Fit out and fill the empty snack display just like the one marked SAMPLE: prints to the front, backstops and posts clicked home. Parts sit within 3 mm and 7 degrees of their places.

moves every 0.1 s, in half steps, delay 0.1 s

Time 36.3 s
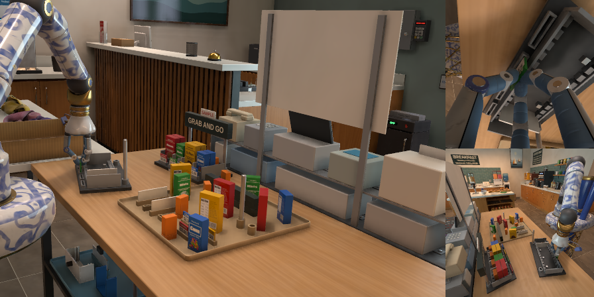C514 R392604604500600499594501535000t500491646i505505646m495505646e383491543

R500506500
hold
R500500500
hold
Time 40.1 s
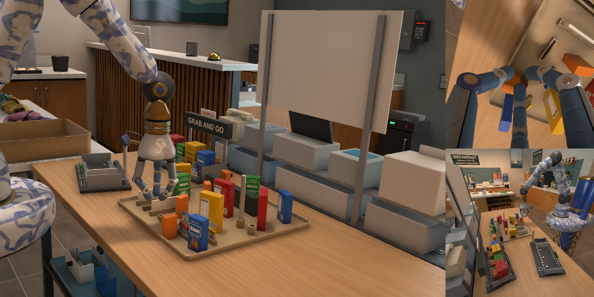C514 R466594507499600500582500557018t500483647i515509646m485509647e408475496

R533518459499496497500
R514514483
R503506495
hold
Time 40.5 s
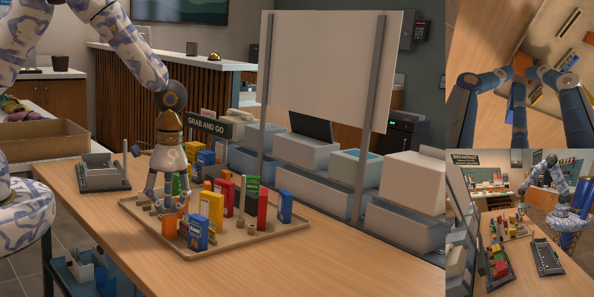C514 R472596499500600500581500559018t500483647i515509646m485509647e414478493

hold
hold
R500518500500496500500t500498500i502501500m498501500
R498534499500494500500t500494500i505503500m495503500
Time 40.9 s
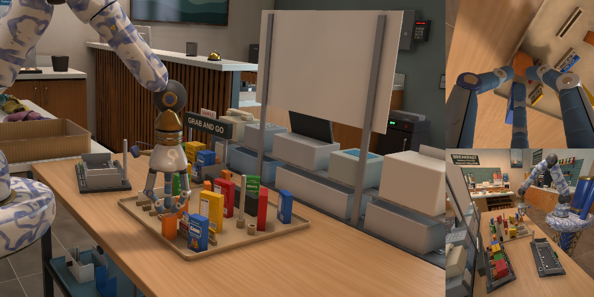C514 R472597499501600500581500559018t500483647i515509646m485509647e414478493

R500536500m495503500
R500524500500498500500
R500512500
Ri501500500
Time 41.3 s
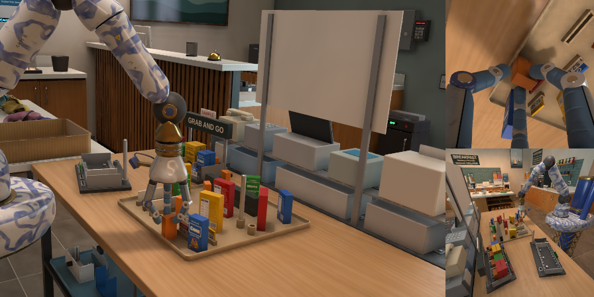C514 R472603499500600500579500561030t500477647i519512646m481511647e418481494

hold
hold
Rt500506500i496497500m504497500
hold
Rt500506500i496498500m504497500
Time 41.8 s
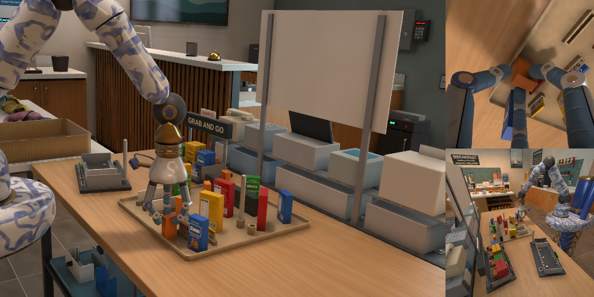C514 R472604499500600500579500561026t500479647i518510647m482511647e418481494

Rt500504500i495498500m505498500
Rt500506497i493496496m508496496
Rt500513493i484491491m516491491
Rt500516491i480489487m520489487
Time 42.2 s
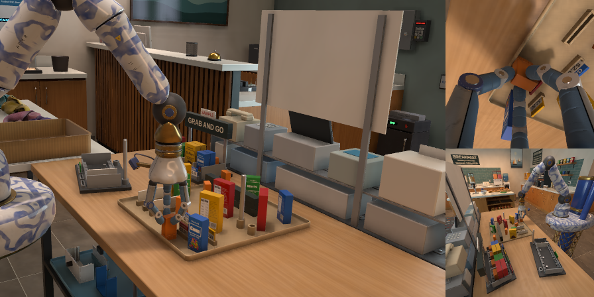C514 R472604499500600500579500561017t500485646i515508646m485508646e418481494

Rt500514493i482490489m518490489
Rt500514492i480489487m520489487
Rt500515491i478488486m521488486
hold
R500486500t500516491i477488485m522488485
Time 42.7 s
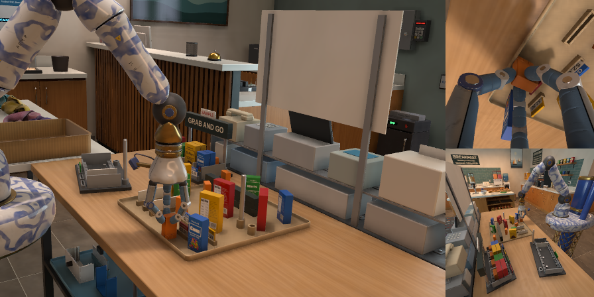C514 R472604499500600500579500561015t500486645i514508645m486507645e418481494

R499460502t500517491i476488484m524487484
R492428512500496500500i476487484
R483404527502488501500
R471402548501478503500
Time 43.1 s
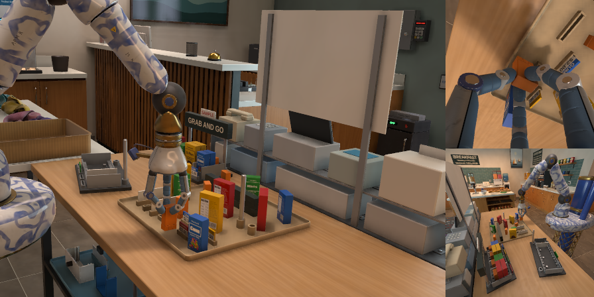C514 R472595500501600500578499562014t500487645i514508645m486507645e413478493

R459412569499470502500
R447430587499462502500
R439450599501456503500
R436466604502454501500t500516491i476488485m523488485
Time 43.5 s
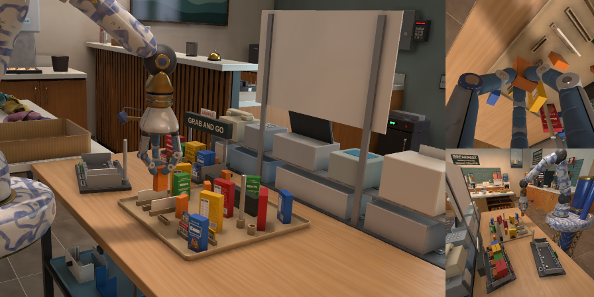C514 R463577514501600500564500577014t500487645i514508645m486507645e398471493

R432478609502452501500
R432488609501452503500
R434494610501452503500
R432500609502452501500
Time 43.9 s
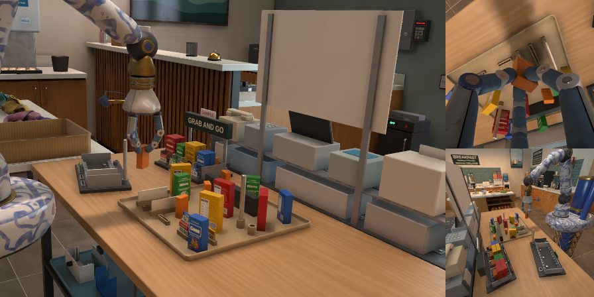C514 R450572536501600500535500594014t500487645i514508645m486507645e392470496

R429502609502452501500
R433504607502452501500
R435506608502452501500
R435510605502454501500
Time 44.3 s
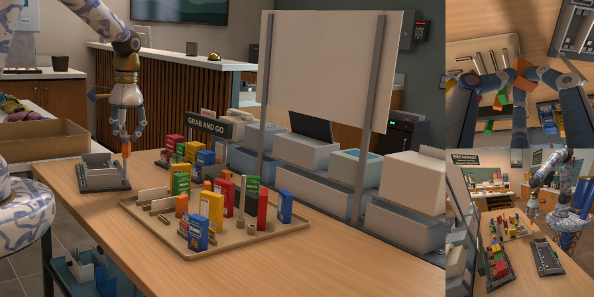C514 R435572559500600499500501600014t500487645i514508645m486507645e392471503

R436516599502456501500
R450526580502464501500
R470534547502478501500
R486530520503490499500
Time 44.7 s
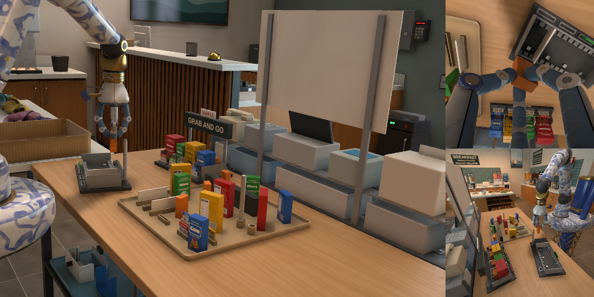C514 R424574577500600499472501596014t500487645i514508645m486507645e396475514

R497516505
hold
hold
hold
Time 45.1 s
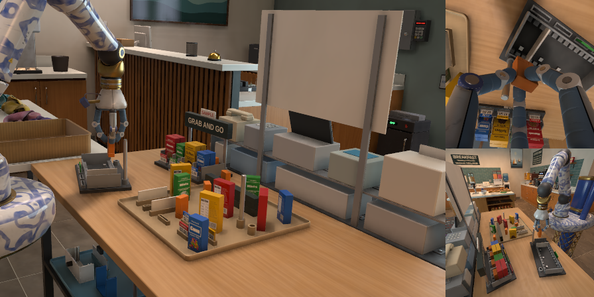C514 R421579582500600500465500594014t500487645i514508645m486507645e397477516

hold
R498520496503500499500t500515492i476489485m524489485
R497540493506498499500
R499550494
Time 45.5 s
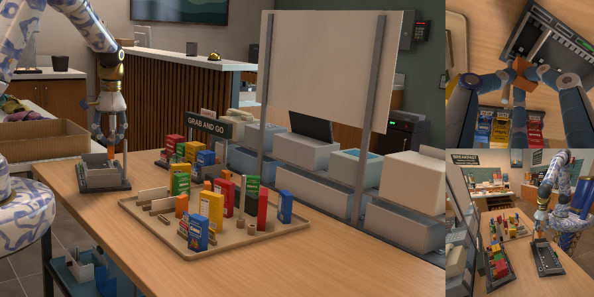C514 R421581581500600501465499594014t500487645i514508645m486507645e397477516

R499550497
R500548500
R500540500
R501524498
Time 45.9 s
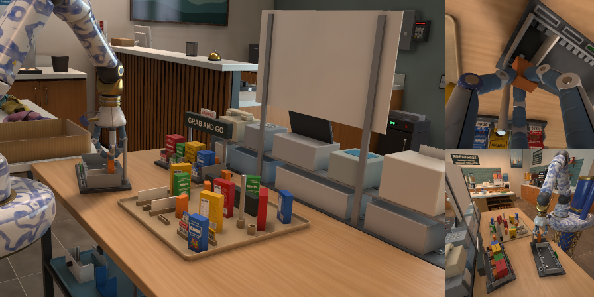C514 R421593581500600502464498593014t500487645i514508645m486507645e400479519

hold
hold
hold
R500502500
R500506500
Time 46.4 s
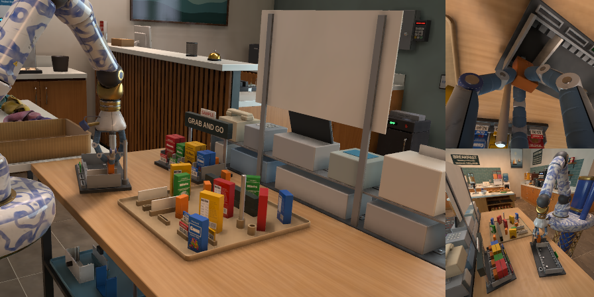C514 R421595581501600503464498593014t500487645i514508645m486507645e401481521

R500510500
R502510501
R502510501
R500508500
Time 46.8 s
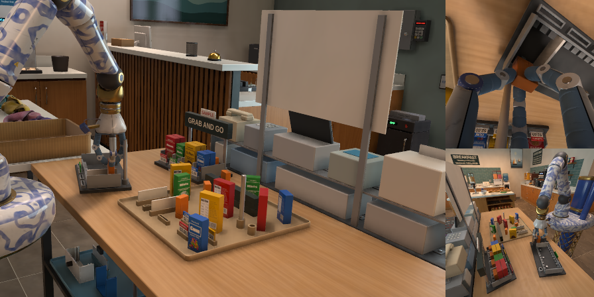C514 R421597581500600503464498593014t500487645i514508645m486507645e402481522

R500508500
R500508500
R500506500
R500506500
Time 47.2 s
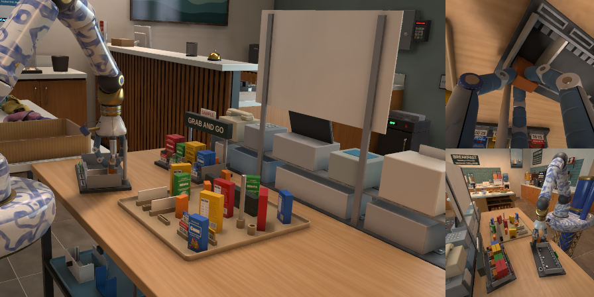C514 R421598581500600503464498593014t500487645i514508645m486507645e403482523

R500506500
R500506500
R500506500m525490484
R500508500
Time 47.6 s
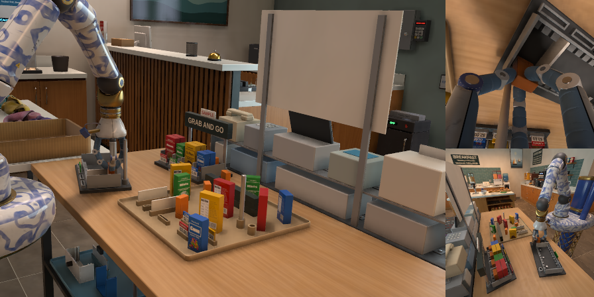C514 R421600581500600503464498593014t500487645i514508645m486507645e403483523

R500508500
R500510500
R500508500
R500498500
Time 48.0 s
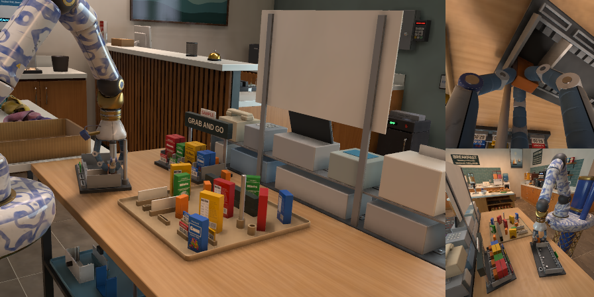C514 R421601581500600503464498593014t500487645i514508645m486508645e403483524

hold
R500500500
hold
Ri475489484
hold
R500502500
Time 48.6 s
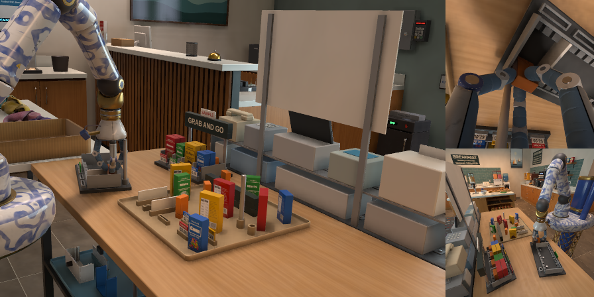C514 R421601581500600503464498593014t500487645i514508645m486508645e403483524

R500508500
R500514500497500501500
R500522500
R500526500
R500524500t500517490i476487484m523487484
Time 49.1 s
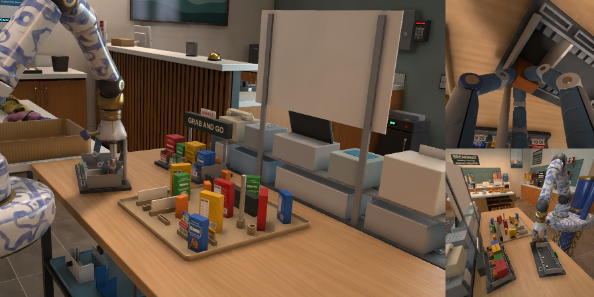C514 R421602581500600502464498593014t500487645i514508645m487507645e404484525

R500520500t500519489i475486483m525486483
R500508500t500520488i473485481m527485481
R500498500t500521487i472484480m528485480
R500496500m528484479
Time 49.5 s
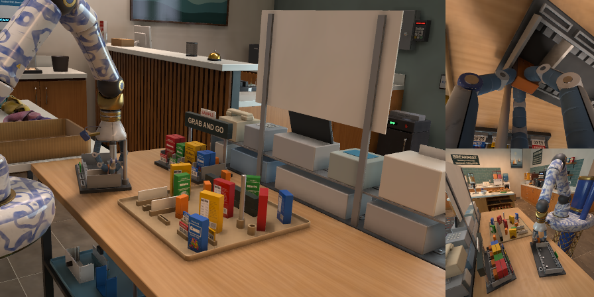C514 R421602581500600502464498593014t500487644i514507644m486507644e404484525

Rt500522487i471484479
hold
hold
hold
R500496500
hold
hold
R500500500t500521487i472485480m528485480
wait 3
Rt500513493i482490489m518490489
Rt500502499i497498499m503498499
Rt500499500i501500500m499500500
Rt500499500i501501500m499501500
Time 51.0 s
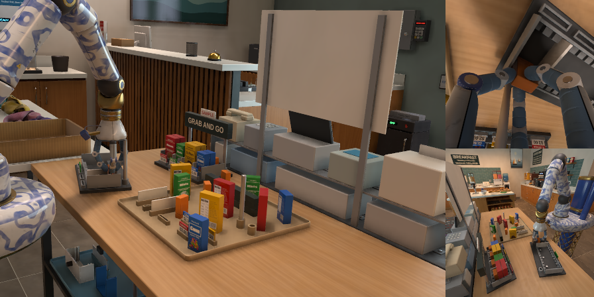C514 R421601581500600502464499593017t500485645i515508645m485507645e404484524

Rt500499499i501501499m499501499
Rt500499500
Rm499501500
Rt500499500i500501500
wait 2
R500470500t500499500i501501500
R500438500
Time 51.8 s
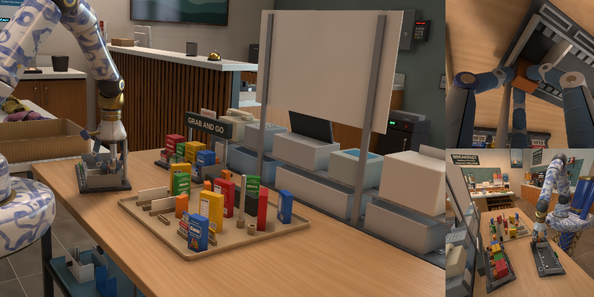C514 R421602581500600501464499593021t500483645i517509645m483509645e404484525

R500408500i501500500
R504390498t500497501i501501501m499501501
R511378495t500496501i502501501m498502501
R520384485t500496501i502502501m498502501
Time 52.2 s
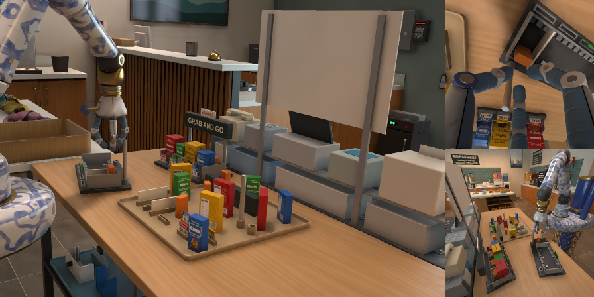C514 R422581581501600502464499593024t500481645i518510645m483509646e398477517

R552428460t500497501m498502501
R583472436i501501501
R598496422
R600500418
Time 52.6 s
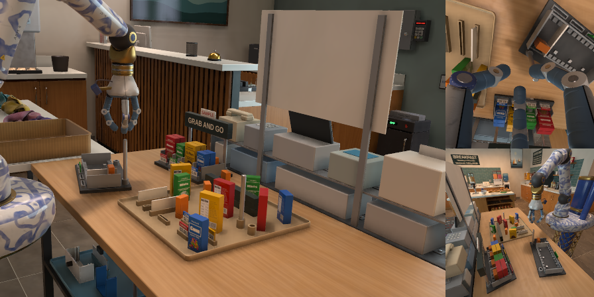C514 R434568571500600502464499593029t500478647i520511646m481511647e395473508

R599500420
R599500420
R598500422
R596500421498498499500
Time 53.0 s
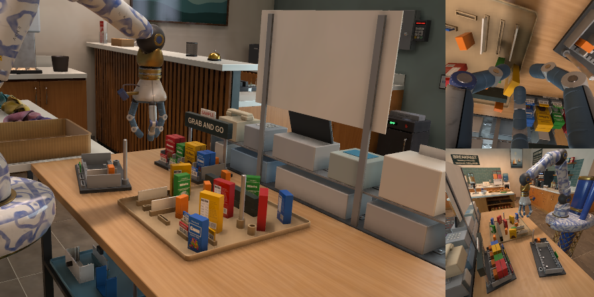C514 R455568554500600501464499593030t500477647i520511647m481511647e401474502

R600502418
R595508422
R571542442
R544582465
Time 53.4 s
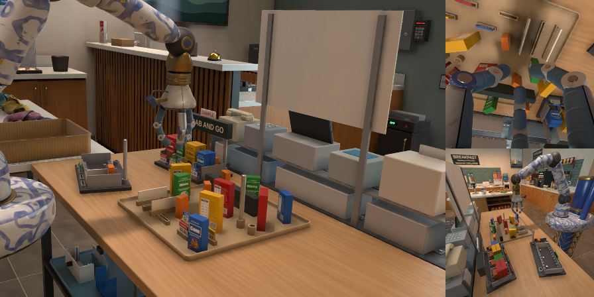C514 R475570537499600501463499593030t500477647i520511647m481511647e410477499

R521606483498500499500
R507608493
R498590499
R496562502
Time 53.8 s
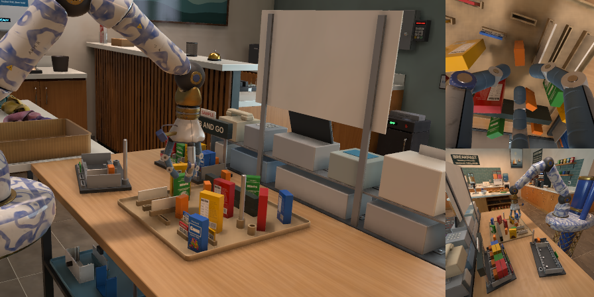C514 R479591534499600500463500593030t500477647i520511647m481511647e420484500

R496532502
hold
hold
hold
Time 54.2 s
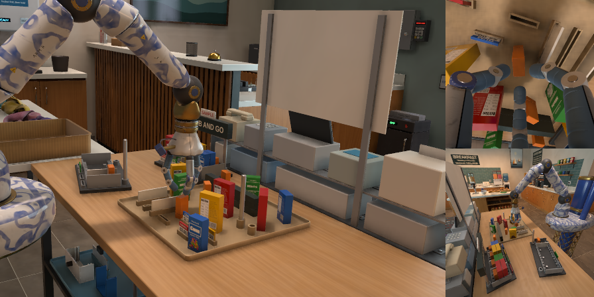C514 R479597534500600500463500593030t500477647i520511647m481511647e423487502

hold
R501516498500496500500
R504532498500492500500
R503536499
R500524500
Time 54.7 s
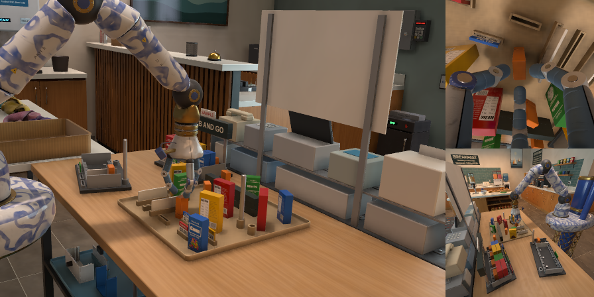C514 R479600534500600500461500592030t500477647i520511647m481511647e425488502

R498512499
R500504500
hold
hold
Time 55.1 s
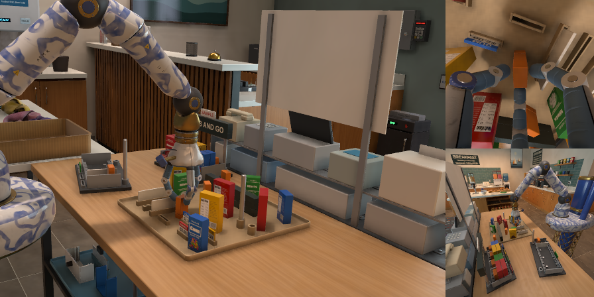C514 R479604534500600500460500592030t500477647i520511647m481511647e427489502

Rt500503500i498499500m502498500
Rt500505500i496498500m504497500
Rt500505500m504497500
Rt500505500i496498500m505498500
Rt500504500i496497500m504498500
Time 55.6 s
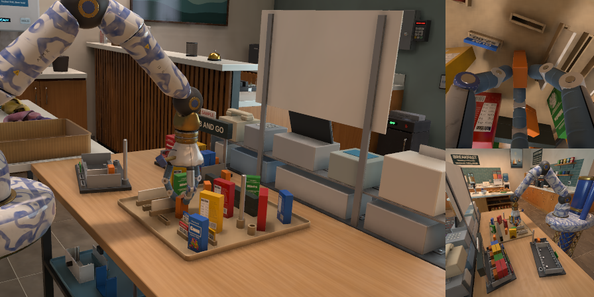C514 R479604534500600500460500592022t500482647i517510647m483509647e426489502

Rt500509496i488493494m512494494
Rt500517490i478487485m522487485
Rt500518489i476486484m523487484
Rt500515492i480488487m518489488
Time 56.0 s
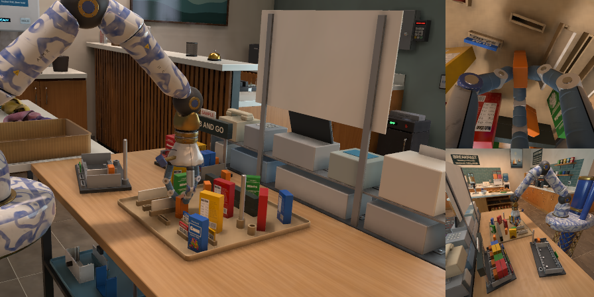C514 R479604534500600500460500592017t500484647i515509647m486508646e426489502

Rt500515492m519490488
Rt500516491i479486485m520489486
R500494500t500517491m521489486
R500468500
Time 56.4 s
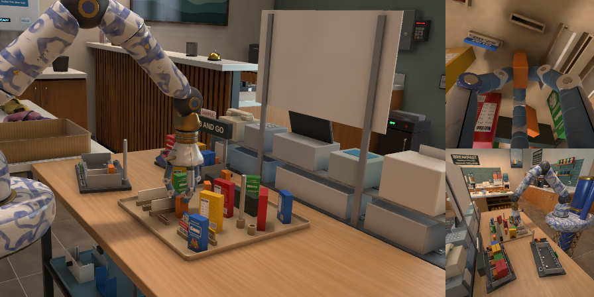C514 R479604534500600500460500592015t500485646i514509646m487507645e426489502

R498436503500498500500t500518490i478486484
R490402510500494500500m521488486
R481382521500490500500
R463378535500484500500
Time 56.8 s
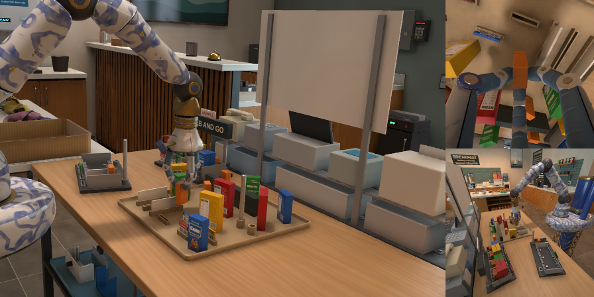C514 R479595535500600500459500591015t500485646i514509646m487507645e421484500

R446390553499478502500
R431408569499470502500i478485484m522488485
R419428582499464502500
R409450590499460502500
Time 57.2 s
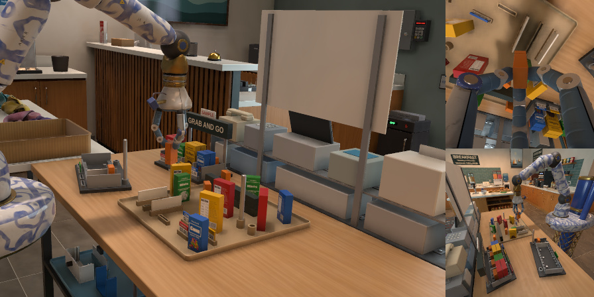C514 R468568545501600500445500584015t500485646i514509646m487507645e408476500

R405470595499458502500
R401484597501456503500
R401494597501456503500
R402498596499458502500
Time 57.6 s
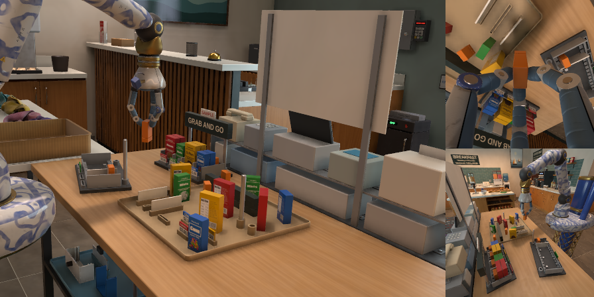C514 R451561562501600499425501566015t500485646i514509646m487507645e401474504

R403502596500458500500
R404508594502458501500
R406520591502458501500
R426556573500468500500i478484484m522489486
